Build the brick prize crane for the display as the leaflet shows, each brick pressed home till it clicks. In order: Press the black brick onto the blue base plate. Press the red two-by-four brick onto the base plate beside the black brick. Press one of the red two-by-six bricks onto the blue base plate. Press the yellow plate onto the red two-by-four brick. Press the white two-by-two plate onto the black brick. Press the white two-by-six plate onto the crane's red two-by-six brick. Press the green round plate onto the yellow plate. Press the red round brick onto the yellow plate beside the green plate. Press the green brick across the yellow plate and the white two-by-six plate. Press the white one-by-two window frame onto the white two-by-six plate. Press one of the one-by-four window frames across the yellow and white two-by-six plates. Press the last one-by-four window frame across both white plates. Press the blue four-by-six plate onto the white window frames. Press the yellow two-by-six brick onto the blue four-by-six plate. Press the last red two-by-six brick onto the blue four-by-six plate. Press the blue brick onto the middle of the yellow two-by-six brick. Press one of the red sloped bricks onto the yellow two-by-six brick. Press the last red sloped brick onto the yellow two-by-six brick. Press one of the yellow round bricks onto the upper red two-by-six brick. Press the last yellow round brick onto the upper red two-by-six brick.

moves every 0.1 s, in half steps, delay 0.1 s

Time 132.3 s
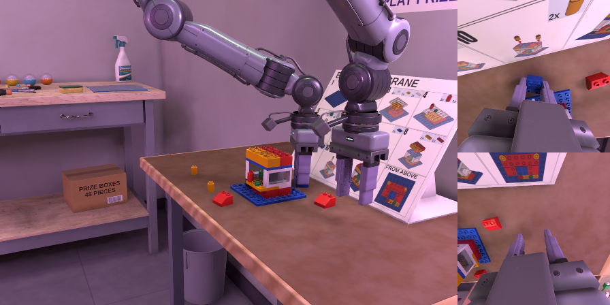C514 R559571436500600500555500416043e517458394 L544581492500600500501500400031e464487508

hold
L500480500500498500490
L496456498
L484434490500492500500
L472420483500486500500
L466412479500484500500
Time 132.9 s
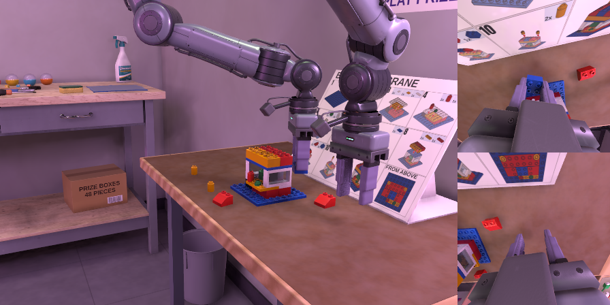C514 R559571436500600500555500416043e517458394 L542570491500600500506500400031e458490509

L461412477500482500500
L449434469500474502500
L433462459500466502500
L429484458500464502500
L437496461500468502500
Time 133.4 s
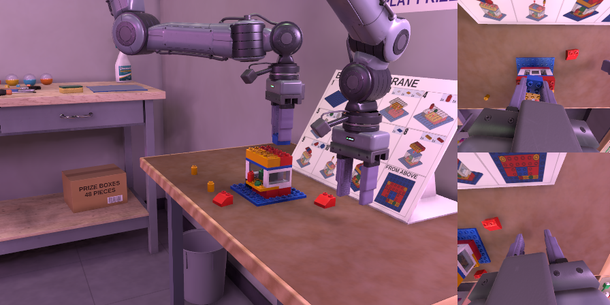C514 R559571436500600500555500416043e517458394 L527552482500600500530500405031e444495512

L455500473500478500500
L472500483500486500500
L488500492
hold
hold
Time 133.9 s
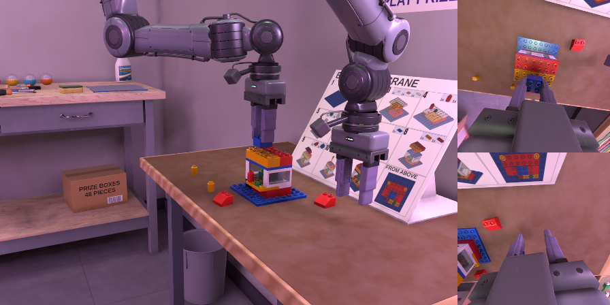C514 R559571436500600500555500416043e517458394 L518552477500600500544500410031e438497515

L500500500
L500502500
L502510500
L502518500
L500518500
L500514502
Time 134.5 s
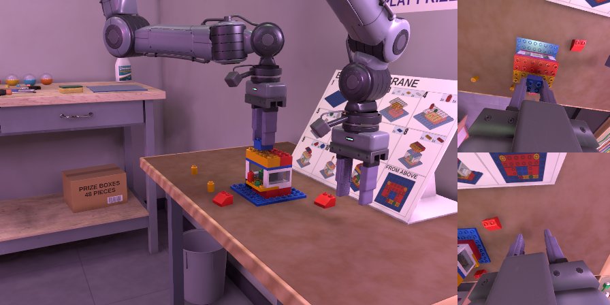C514 R559571436500600500555500416043e517458394 L519554477500600500544500410031e438497514

L502508500
hold
L502504500
L502504502
L500504504
L498504504
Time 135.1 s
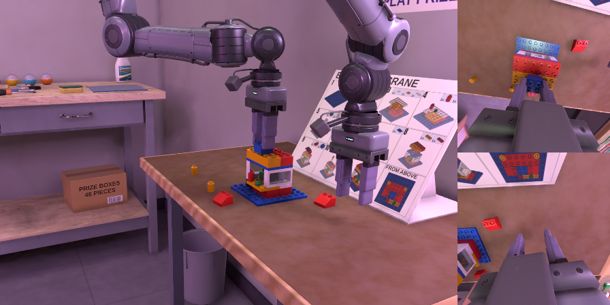C514 R559571436500600500555500416043e517458394 L519556477500600500544500410031e438497513

L496504502
L496506500
L496516500
L498526500
L498524500
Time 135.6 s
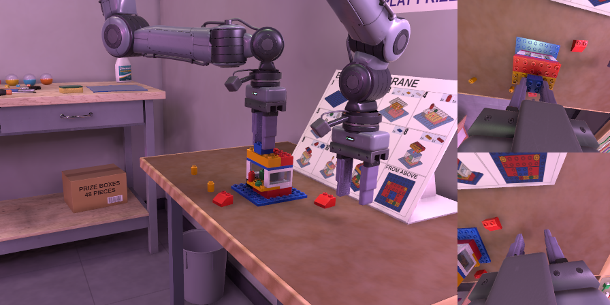C514 R559571436500600500555500416043e517458394 L519556477500600500544500410031e438497513

L498522500
L498514502
L498506500
hold
hold
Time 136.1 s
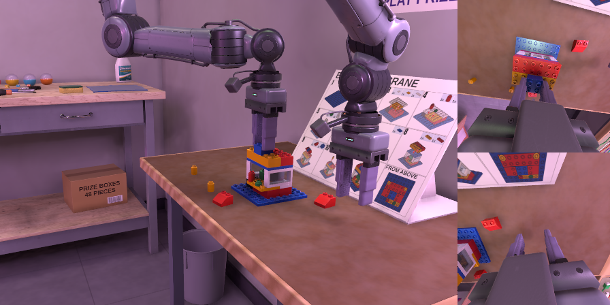C514 R559571436500600500555500416043e517459394 L519556477500600500544500410031e438497513

hold
L500516502
L500524502
L500526502
L500524502
L500516502502500498500
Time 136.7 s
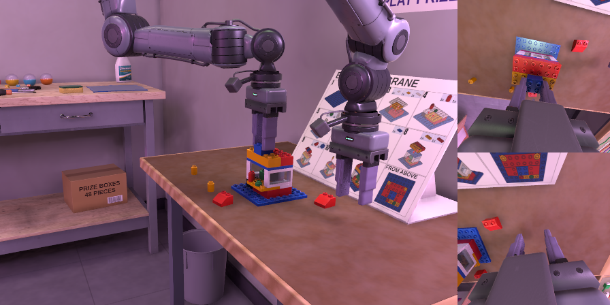C514 R559571436500600500555500416043e517458394 L519556477500600500544500410031e438497512

L500508502
L500506502
hold
hold
L500516502
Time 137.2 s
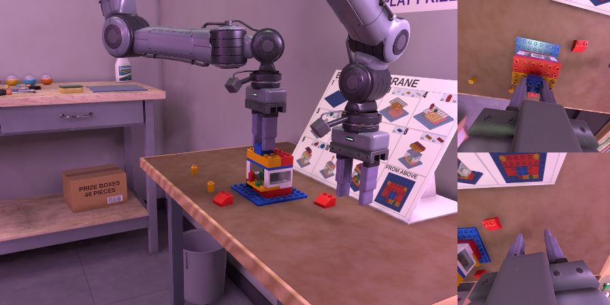C514 R559571436500600500555500416043e517459394 L519556477500600500544500410031e438497513

L500526502
L500528502
L500526502
L500516502
L500508502
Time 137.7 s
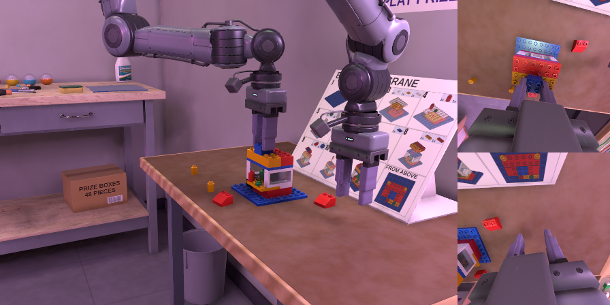C514 R559571436500600500555500416043e517458394 L519556477500600500544500410031e438497513

L500506502
L500504502
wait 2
L500504502502500500510
L500504502500500500509
hold
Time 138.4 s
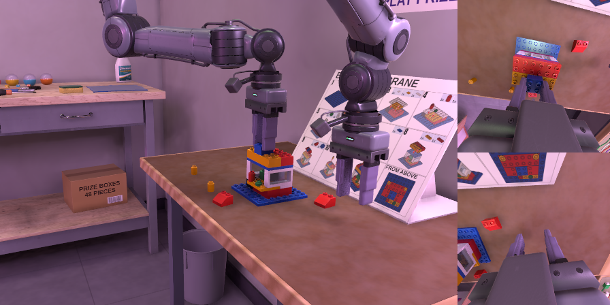C514 R559571436500600500555500416043e517458394 L519556477500600501544500410031e438497513

hold
hold
hold
L500490500502500500503
L500472500
L490466492500496500500
